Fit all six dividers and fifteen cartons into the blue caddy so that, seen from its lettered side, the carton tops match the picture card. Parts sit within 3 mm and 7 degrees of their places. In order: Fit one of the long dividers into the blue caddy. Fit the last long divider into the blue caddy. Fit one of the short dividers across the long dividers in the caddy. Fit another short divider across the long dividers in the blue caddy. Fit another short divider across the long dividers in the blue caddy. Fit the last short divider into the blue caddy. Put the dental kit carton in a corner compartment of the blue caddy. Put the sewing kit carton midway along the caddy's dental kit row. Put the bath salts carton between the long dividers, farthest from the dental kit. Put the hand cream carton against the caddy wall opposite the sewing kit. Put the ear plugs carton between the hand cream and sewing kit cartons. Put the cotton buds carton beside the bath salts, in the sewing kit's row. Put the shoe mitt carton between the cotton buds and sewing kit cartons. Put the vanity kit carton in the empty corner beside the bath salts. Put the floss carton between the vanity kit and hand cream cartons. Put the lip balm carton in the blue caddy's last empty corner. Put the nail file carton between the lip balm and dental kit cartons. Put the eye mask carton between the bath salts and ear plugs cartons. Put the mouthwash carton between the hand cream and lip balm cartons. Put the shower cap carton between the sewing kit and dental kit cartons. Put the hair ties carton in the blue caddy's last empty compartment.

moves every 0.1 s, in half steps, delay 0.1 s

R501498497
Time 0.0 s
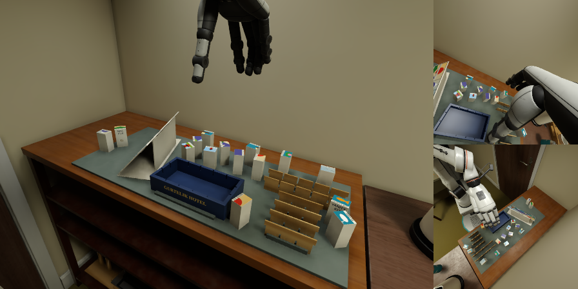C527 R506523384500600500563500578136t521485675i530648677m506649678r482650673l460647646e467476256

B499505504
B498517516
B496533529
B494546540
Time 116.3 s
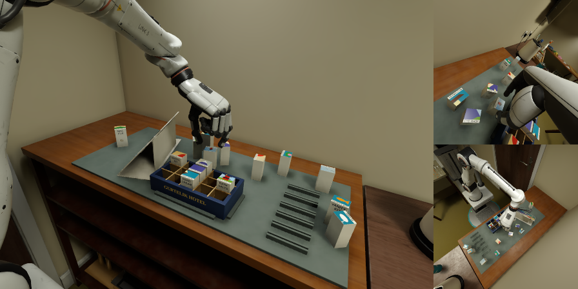C527 R500580413501600499597499478028t521532676i521601678m509562605r486557594l469556585e447486319

R501504498
R502514499
R501526498
R501530498t500502500i500497499
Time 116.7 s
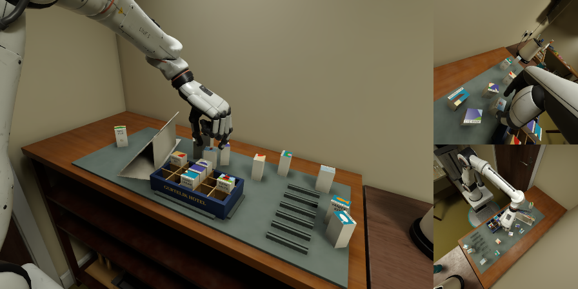C527 R500583414501600500597499478028t521532676i521601678m509562605r486557594l469556585e447486320

R501524498i500496499r500500499
R499512498t501506499i501492499m500500496r500500496l501500497
R499504496t500504500i500497500m500500501r501500500l501500500
Ri500497500m500500501r500500501
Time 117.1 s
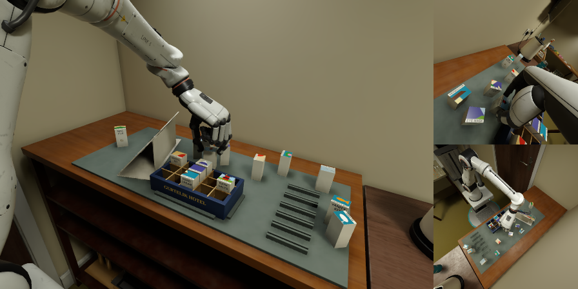C527 R500587414501600500597499477022t521536676i522596677m509562603r486557592l470556583e447487322

Rt500502501i499498501
Rt500503500
Rt501500500i499500500
Rt500503499i500497499m500500499r500500499l500500499
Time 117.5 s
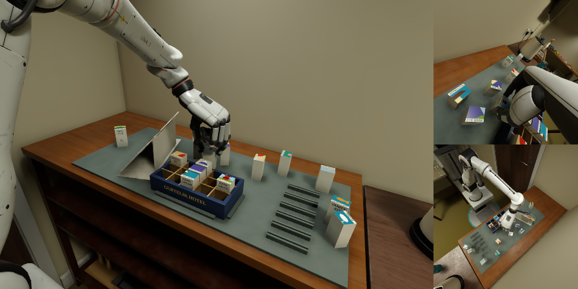C527 R500587413501600500597499478019t521538677i521595679m509561605r486557594l470556584e447487321

Rt500507499i501493498m500500496r500500496l500500496
R501496498t500509498i501491498l501500496
R499482498m500500495r500500496l501501496
R499464498t500510498i501490498m500500495r500500496l501501496
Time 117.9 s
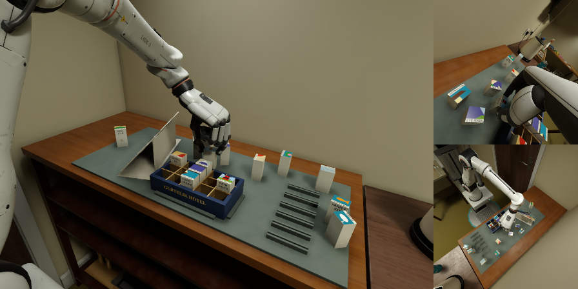C527 R500587413501600500597499478018t521539676i521594678m509562602r486557590l470556581e447487322

R501436496502492499500r500501496
R505420490502480501500m500500496r500501496l500501497
R507418483501462504500t501509498m500500496r500501496l500501497
R509430476501446504500
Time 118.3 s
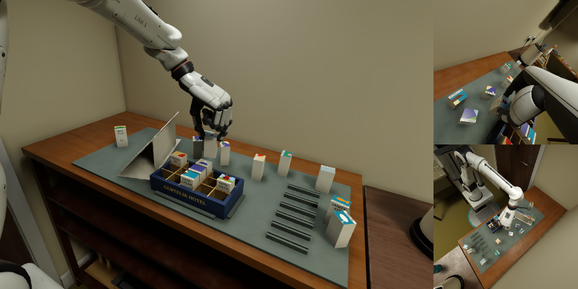C527 R500573412500600501599500488017t521539676i521593678m510562596r486558585l470557577e446484315

R511456474503438503500m500500496r500501496l500501497
R513478473505436503500m500501496l500501497
R511494474505436503500
R511498474504436505500m500502498r499502498
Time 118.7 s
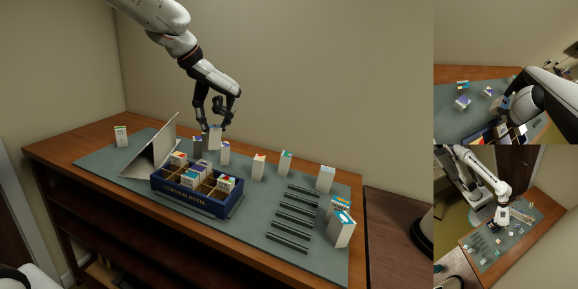C527 R503565407497600501594502535017t521539676i521593678m510562591r486558581l469559573e444478297

R511498476504442505500
R513498479503450503500
R511498480503454503500
R509498483501456504500
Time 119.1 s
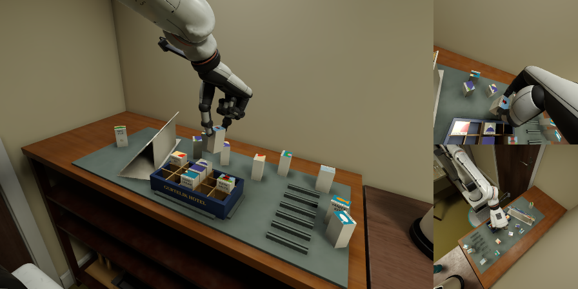C527 R504565403495600499574504568018t521539676i521593678m510564590r486560580l469559572e443476287

R509498483501458504500
R509500483501458504500
R509500483501456504500
R509500483499454504500
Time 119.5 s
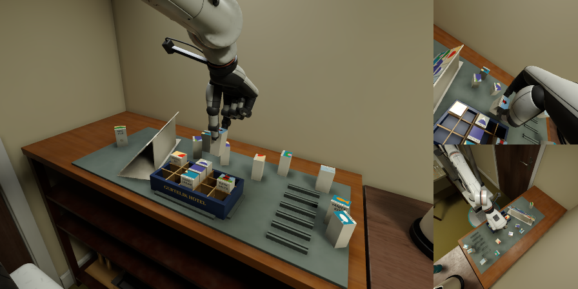C527 R506565399493600497547506588018t521539676i521593678m510564590r486560580l469559572e444476286

R509500483499452504500
R509500481497448505500
R510500478497442505500
R512502478497438505500
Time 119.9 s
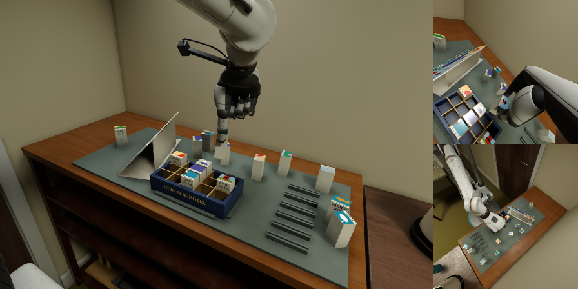C527 R508565395494600493506508600018t521539676i521593678m510564590r486560580l469559572e448477290

R509502476495436506500
R509502476493434504500
R509502476493434504500
R509502474493434504500
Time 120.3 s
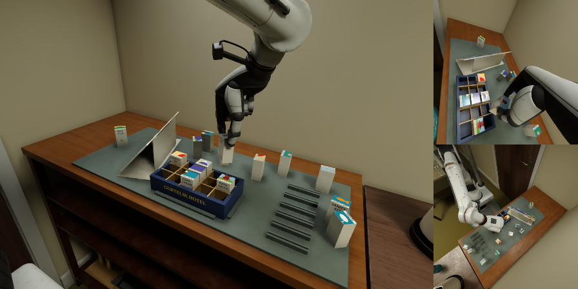C527 R510565391496599488464510593018t521539676i521593678m510564590r486560580l469559572e458480298

R509502474493434504500
R507502475492436502500
R506502477492442500500
R503500482492456500500
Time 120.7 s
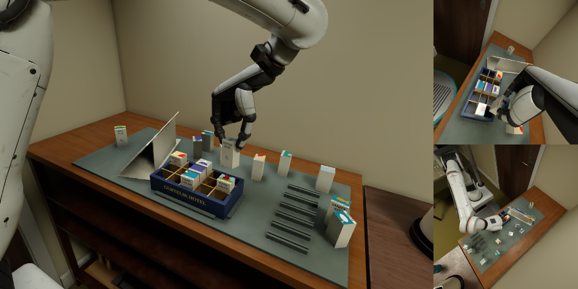C527 R513565385504599485421512560018t521539676i521593678m510564590r486560580l469559572e467485306

R503500489494474502500
R500502494494488502500
hold
R498500499498500501500
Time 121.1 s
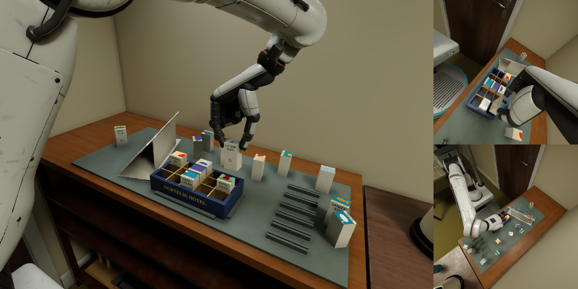C527 R514565383506598483412513545018t521539676i521593678m510564590r486560580l469559572e470488310

hold
R499502498
R499516496498498501500
R499530496498496501500
R499536496
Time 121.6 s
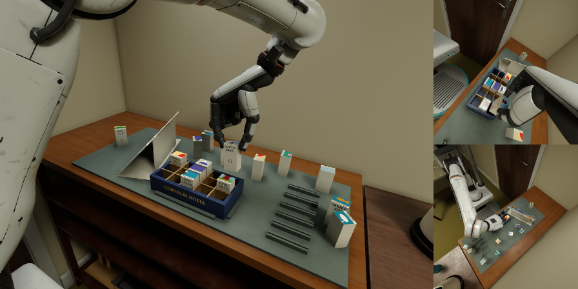C527 R514567383506598482411513544018t521539676i521593678m510564590r486560580l469559572e470488311

R499530498
R498520499
R498512499
R498506501
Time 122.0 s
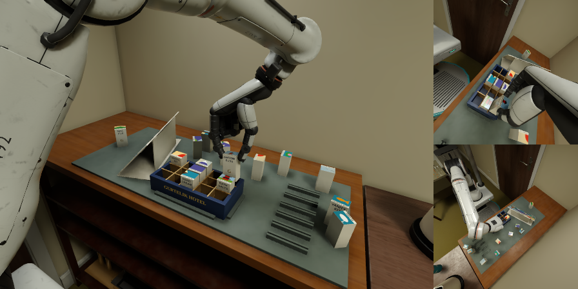C527 R514574383506598482411513543018t521539676i521593678m510564590r486560580l469559572e471489312

R498504501504500501500
R502510493513500502500
R505518482521500506500
R508528477523500508500
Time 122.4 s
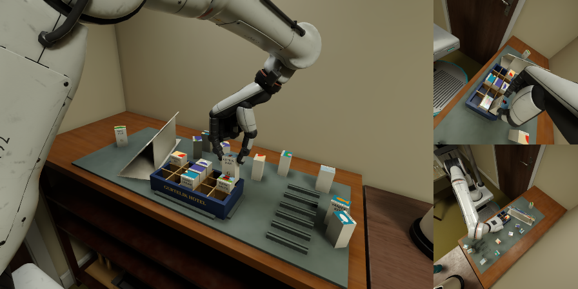C527 R514576383505599486411511543018t521539676i521593678m510564590r486560580l469559572e471489311

R506538479521500506500
R502536487
R500528494504500501500t500507499i501494499
R498516499t500502500i500498500
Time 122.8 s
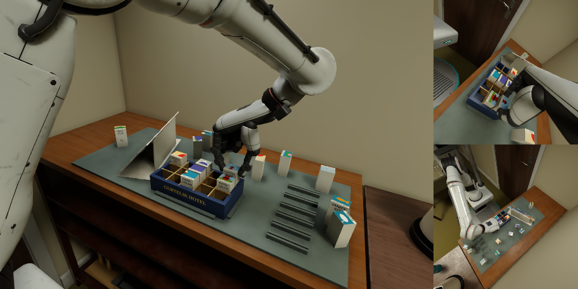C527 R515584380501600499410501544018t521539676i521593678m510564590r486560580l469559572e472487307

R499508498t500499500i500501500
Rt500498500i500501500
Rt500498500i500502500
Rt500498500i500502500
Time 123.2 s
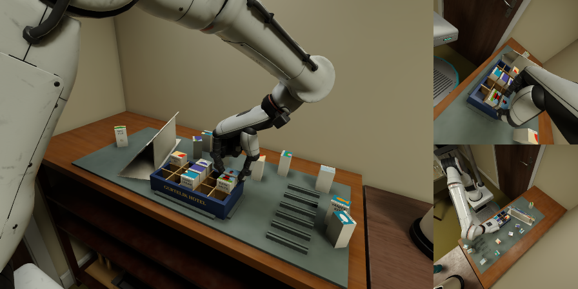C527 R515587380501600500410501544021t521537677i521595678m510564590r486560580l469559572e473488307

Rt500495500i500505500m500499503r500499502l500499502
Rt500496500m499499508r500499505l500499504
Rm499499508r500499505l500498504
Rm499500509r500498509l501498507
